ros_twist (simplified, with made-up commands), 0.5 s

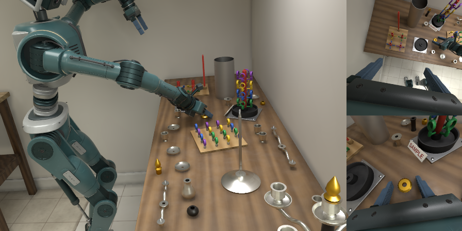R 641 -80 820, 61 42 -67, 55 -83 -1, 60. L 437 261 1175, 41 -10 -91, -25 -97 0, 110. Base. Camera 322 -1397 1439, 12 90 -41, 98 -17 -10

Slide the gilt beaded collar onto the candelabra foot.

right_twist: {linear: {x: -0.001, y: 0.001, z: -0.002}, angular: {x: 0.00, y: 0.00, z: 0.00}}
right_gripper: {position: 0.020}
left_twist: {linear: {x: 0.000, y: 0.000, z: 0.000}, angular: {x: 0.00, y: 0.00, z: 0.00}}
left_gripper: {position: 0.110}
cmd_vel: {linear: {x: 0.000, y: 0.000}, angular: {z: 0.000}}
